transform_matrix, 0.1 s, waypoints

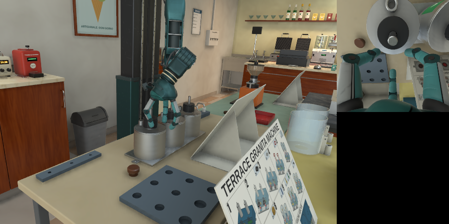R 257 -282 951, 0 0 -100, 53 85 0, 65, tips 0 -41 152, 35 20 152, -35 20 152. Base. Camera 747 -948 1246, -55 78 -29, 81 59 5
matrix: -0.848 0.530 -0.002 0.257 0.530 0.848 -0.004 -0.282 0.000 -0.004 -1.000 0.951; gripper: 0.065; thumb: 0.000 -0.041 0.152; index: 0.035 0.020 0.152; middle: -0.035 0.020 0.152
base: 0.000 0.000 0.000

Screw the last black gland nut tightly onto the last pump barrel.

matrix: -0.842 0.540 0.007 0.218 0.540 0.842 -0.001 -0.271 -0.007 0.003 -1.000 0.951; index: 0.034 0.020 0.152; middle: -0.035 0.021 0.152
